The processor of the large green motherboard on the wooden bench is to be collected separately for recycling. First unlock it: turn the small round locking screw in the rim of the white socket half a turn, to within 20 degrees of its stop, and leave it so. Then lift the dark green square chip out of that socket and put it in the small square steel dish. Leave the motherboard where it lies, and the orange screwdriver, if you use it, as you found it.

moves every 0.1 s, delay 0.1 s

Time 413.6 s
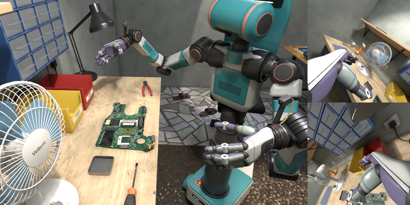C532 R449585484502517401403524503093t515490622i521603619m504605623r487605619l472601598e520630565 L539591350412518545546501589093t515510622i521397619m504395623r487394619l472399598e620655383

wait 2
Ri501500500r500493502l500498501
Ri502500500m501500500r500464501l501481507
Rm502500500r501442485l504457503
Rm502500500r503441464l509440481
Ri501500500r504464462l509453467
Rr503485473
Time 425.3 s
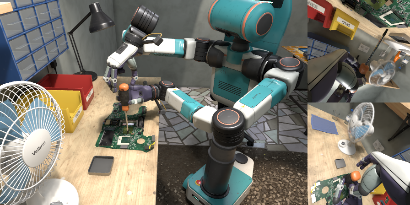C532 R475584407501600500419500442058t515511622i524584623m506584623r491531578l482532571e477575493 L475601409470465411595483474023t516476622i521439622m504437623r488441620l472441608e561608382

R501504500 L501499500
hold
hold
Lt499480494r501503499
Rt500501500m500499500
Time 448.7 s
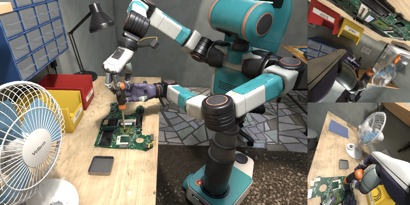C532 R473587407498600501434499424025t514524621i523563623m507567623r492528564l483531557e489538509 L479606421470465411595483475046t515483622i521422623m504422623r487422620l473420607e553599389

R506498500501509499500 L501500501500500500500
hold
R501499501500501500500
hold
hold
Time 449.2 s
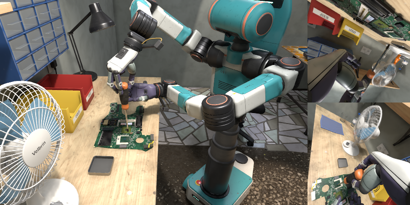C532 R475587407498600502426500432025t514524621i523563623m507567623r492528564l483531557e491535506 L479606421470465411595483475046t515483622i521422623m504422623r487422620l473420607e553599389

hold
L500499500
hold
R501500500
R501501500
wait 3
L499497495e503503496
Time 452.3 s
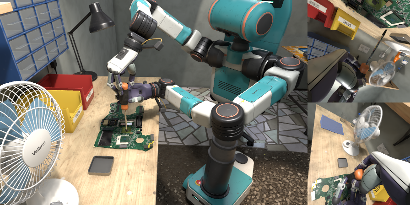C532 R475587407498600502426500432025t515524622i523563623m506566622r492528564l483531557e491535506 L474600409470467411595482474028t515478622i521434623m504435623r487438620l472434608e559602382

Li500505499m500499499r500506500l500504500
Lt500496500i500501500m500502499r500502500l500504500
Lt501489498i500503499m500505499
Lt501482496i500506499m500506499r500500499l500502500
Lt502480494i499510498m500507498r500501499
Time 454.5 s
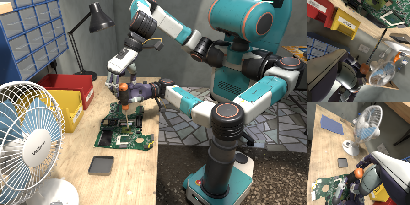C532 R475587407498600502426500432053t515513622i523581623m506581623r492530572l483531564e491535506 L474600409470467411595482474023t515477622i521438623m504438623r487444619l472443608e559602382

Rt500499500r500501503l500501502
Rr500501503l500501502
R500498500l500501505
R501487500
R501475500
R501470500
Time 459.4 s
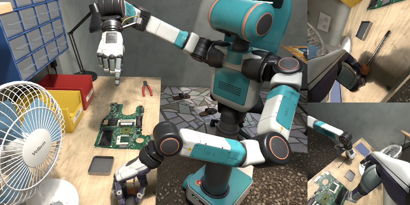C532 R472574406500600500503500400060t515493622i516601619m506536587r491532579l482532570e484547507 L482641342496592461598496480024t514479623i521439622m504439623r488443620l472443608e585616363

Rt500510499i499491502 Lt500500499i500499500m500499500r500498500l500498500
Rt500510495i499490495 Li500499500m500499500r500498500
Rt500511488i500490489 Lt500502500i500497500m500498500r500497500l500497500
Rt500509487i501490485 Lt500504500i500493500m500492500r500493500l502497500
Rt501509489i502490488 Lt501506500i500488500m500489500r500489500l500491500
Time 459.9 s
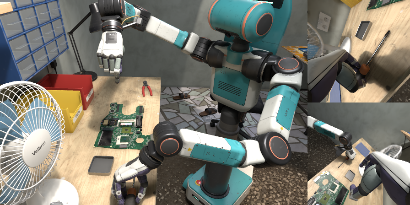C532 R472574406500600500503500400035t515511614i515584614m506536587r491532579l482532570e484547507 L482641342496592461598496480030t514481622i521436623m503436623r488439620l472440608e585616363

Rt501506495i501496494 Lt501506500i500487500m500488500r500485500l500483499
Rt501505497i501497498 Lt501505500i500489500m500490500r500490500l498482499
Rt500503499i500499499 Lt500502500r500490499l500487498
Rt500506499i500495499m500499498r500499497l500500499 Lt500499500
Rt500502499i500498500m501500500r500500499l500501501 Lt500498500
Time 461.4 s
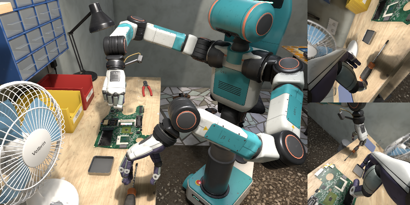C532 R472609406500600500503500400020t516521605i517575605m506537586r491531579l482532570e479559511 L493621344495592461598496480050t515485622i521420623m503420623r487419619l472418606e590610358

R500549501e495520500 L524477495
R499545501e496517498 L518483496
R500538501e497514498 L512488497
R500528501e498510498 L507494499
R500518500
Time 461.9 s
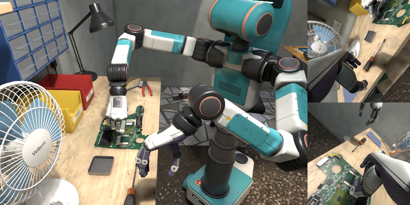C532 R472633407500600500503500400020t516521605i517575605m506537586r491531579l482532570e477569511 L504612341496592461598496480050t515485622i521420623m503420623r487419619l472418606e598607353

R500509500
R500503500
hold
R501499501 L500499500
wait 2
R500505500
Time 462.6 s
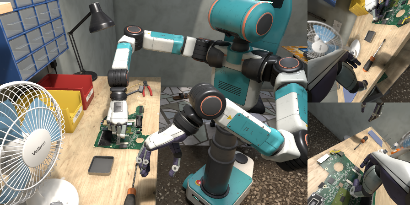C532 R472637407500600500503500400020t516521605i517575605m506537586r491531579l482532570e477571510 L504612341496592461598496480050t515485622i521420623m503420623r487419619l472418606e598606353

R501511500
R501513500
R501511500
R500509500
R500507500
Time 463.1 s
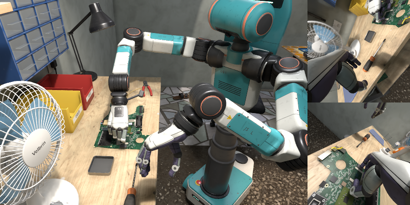C532 R472642407500600500503500400020t516521605i517575605m506537586r491531579l482532570e476573509 L504611341496592461598496480050t515485622i521420623m503420623r487419619l472418606e598607353

R500504500
R500502501
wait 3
R501500500
R501501500
R500502500
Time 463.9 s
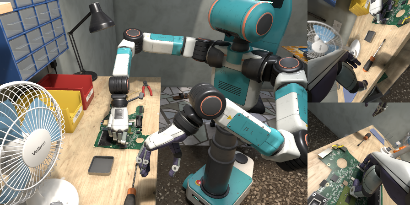C532 R472644407500600500503500400020t516521605i517575605m506537586r491531579l482532570e476574509 L504611341496592461598496480050t515485622i521420623m503420623r487419619l472418606e598606353

R500502500
hold
R500503500
Ri500500501
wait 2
Rt501499501
hold
Rt501503499i500496500
R501502501t501504499i500495500
Rt501505499i500499500
Rt500501500i500499500
R500502501t500503499i501496498m500499498r500499497l501500498
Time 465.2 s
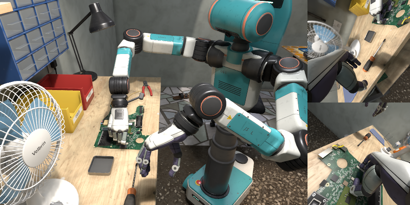C532 R472645407500600500503500400017t517523604i517574605m506537586r491531579l482532570e476575509 L504611341496592461598496480050t515485622i521420623m503420623r487419619l472418606e598607353

Rt500504499i501494498m500498496r500499496l501499496
Rm500498496r500499496l502499496
Rm500498496r500499496l502499496
Rt500502500m500498496r500499496l501500496
Ri500497500m500499496r500499496l501500497
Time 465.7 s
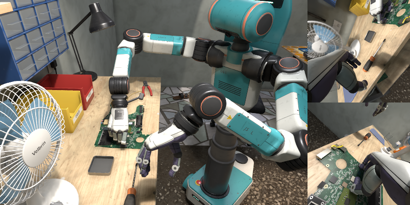C532 R472645407500600500503500400011t517526603i518570604m506534581r491530574l483530565e476575509 L504611341496592461598496480050t515485622i521420623m503420623r487419619l472418606e598607353

Ri500497500m500499496r500499496l501500497
R500500501t501503500m500499496r500499496l501500497
R500498501t501504499i501496499m500499496r500499496
R500495501m500500497r500499496
R500492500
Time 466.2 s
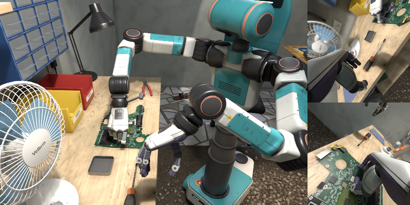C532 R472644407500600500503500400009t517527604i518570605m507532575r492529569l484530560e476575509 L504612341496592461598496480050t515485622i521420623m503420623r487419619l472418606e598607353

R501490500m500500498r500500497l500501500
R501488500
R500487500
R500488500
R500491501
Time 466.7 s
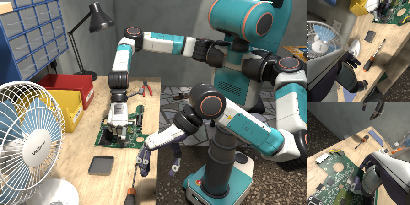C532 R472639407500600500503500400009t518527604i518570605m507532573r492529567l483531559e476573510 L504611341496592461598496480050t515485622i521420623m503420623r487419619l472418606e598606353

hold
hold
hold
R498499495500504500500
R495499489501508499500
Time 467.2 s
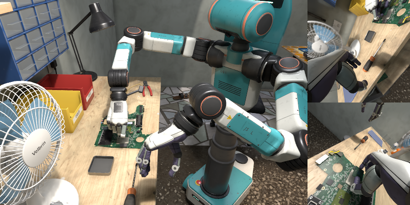C532 R472637407500600500502500400009t518527604i518570605m507532573r492529567l483531559e476572510 L504611341496592461598496480050t515485622i521420623m503420623r487419619l472418606e598606353

R493499484502511499500
R491499481502514500500e502489478
R490499480502515500500e503488476
R490499480502516499500
R489499480502516499500
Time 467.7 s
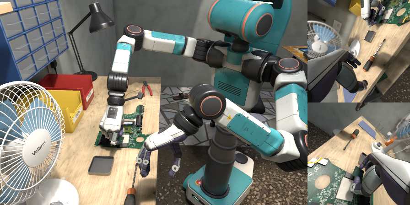C532 R467637397502600504478504403009t518527604i518570605m507532573r492529567l483531559e477568500 L504612341496592461598496480050t515485622i521420623m503420623r487419619l472418606e598607353

R489499480502515500500
R490500480502515500500
R490499480502515499500
R490499480501515499500
R490499480501516500500e509496471
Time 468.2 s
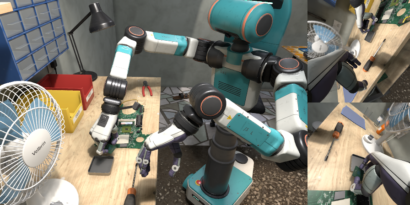C532 R461637386506600506450509414009t518527604i518570605m507532573r492529567l483531559e480566485 L504611341496592461598496480050t515485622i521420623m503420623r487419619l472418606e598607353

R490499480502516500500
R491499480502515500500
R492503483502513500500
R492503486501510500500
R496506493501506500500
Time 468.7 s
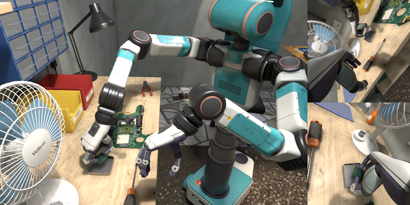C532 R456637375509599508429512431009t518527604i518570605m507532573r492529567l483531559e485567469 L504612341496592461598496480050t515485622i521420623m503420623r487419619l472418606e599606353

R499508498
R500506500
hold
hold
hold
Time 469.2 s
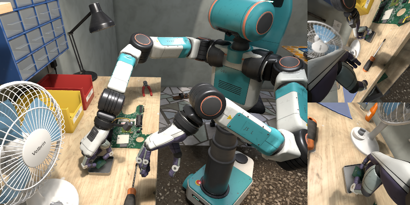C532 R455640374509599508426512434009t518527604i518570605m507532573r492529567l483531559e486569465 L504611341496592461598496480050t515485622i521420623m503420623r487419619l472418606e599606353

hold
R500505501
R500510501
R500510500
R500507500
R501505500
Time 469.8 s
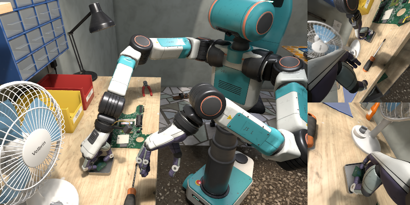C532 R455643374509599508426512434009t518527604i518570605m507532573r492529567l483531559e486571465 L504612341496592461598496480050t515485622i521420623m503420623r487419619l472418606e599606353

R501503500
R500501500
hold
hold
Rt499503499i500497499
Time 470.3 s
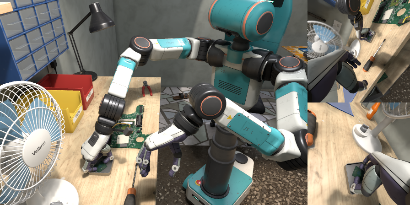C532 R455645374509599508426512434009t517527604i518570605m507532573r492529567l483531559e486572464 L504611341496592461598496480050t515485622i521420623m503420623r487419619l472418606e599606353

Rt500501500i500499500r500500499
Rt500499500i500501500r500501500l500500499
Rr499500500l500500499
Rt500498500i500502500r500499500l500500501
Rt500498500r500499500l500500501
Rt500498500i500502500
Ri500502500
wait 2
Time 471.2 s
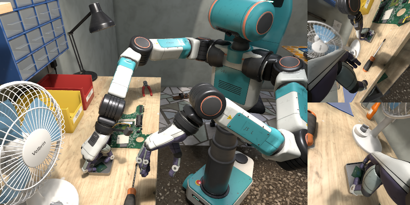C532 R455645374509599508426512434014t517524604i518573605m507532573r492528568l483531559e486572464 L504611341496592461598496480050t515485622i521420623m503420623r487419619l472418606e599606353

hold
R501498500
R501495500
R500492501t500499500m500501504r500501502l500500502e501492500
R500487501m500502508r500500503l500500507
R501474503498500501500m500502510r500501503l500500506
R500462508496500504500i499500500m500502508r500501503l500500503
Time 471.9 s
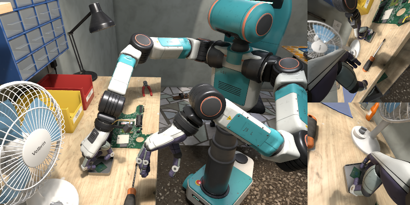C532 R455641374509599508426512433015t517523604i518573605m507534579r492528571l482531563e486570465 L504612341496592461598496480050t515485622i521420623m503420623r487419619l472418606e598607353

R499468518493500509500m500502506r500501503l500500505
R500481524490500512500r500501503
R501488526488500512500r500501503e488491543
R501488526488500512500r499501503l500501502
R500488526488500513500l500501502
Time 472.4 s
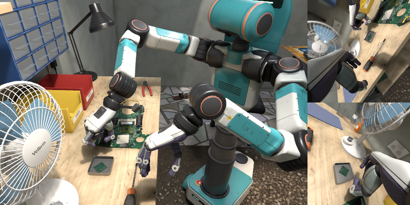C532 R454627385490599491426486434016t517523604i517573605m507536586r492530576l482531568e482559482 L504611341496592461598496480050t515485622i521420623m503420623r487419619l472418606e598607353

R500488526488500513500l500501502
R501488525488500513500l500501502
R501488525489500513500
R500490522490500511500e497511529
R500492518491500509500e498510525
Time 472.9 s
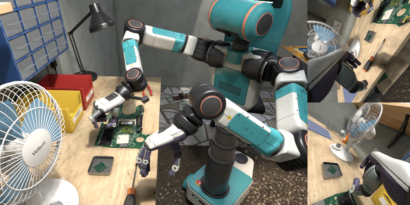C532 R454620398466589469434454441016t517523604i517573605m507536586r491531578l482532570e478563504 L504612341496592461598496480050t515485622i521420623m503420623r487419619l472418606e598607353

R500494513494500507500e499508518
R500496509496500505500e500504511
R500498504e500503505
hold
hold
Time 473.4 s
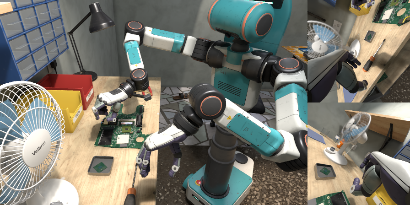C532 R453618403458582461439443445016t517523604i517573605m507536586r491531578l482532570e478566513 L504612341496592461598496480050t515485622i521420623m503420623r487419619l472418606e598607353

hold
hold
hold
hold
hold
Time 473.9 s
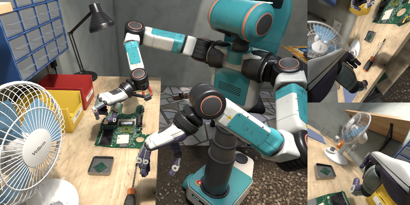C532 R453618403458582462439443445016t517523604i517573605m507536586r491531578l482532570e478566513 L504611341496592461598496480050t515485622i521420623m503420623r487419619l472418606e598607353

hold
hold
hold
hold
hold
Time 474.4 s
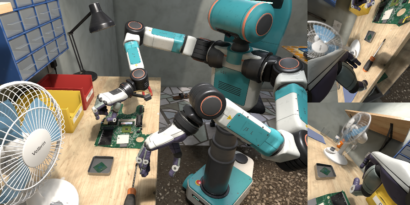C532 R453618403458582462439443445016t517523604i517573605m507536586r491531578l482532570e478566513 L504612341496592461598496480050t515485622i521420623m503420623r487419619l472418606e598607353

done
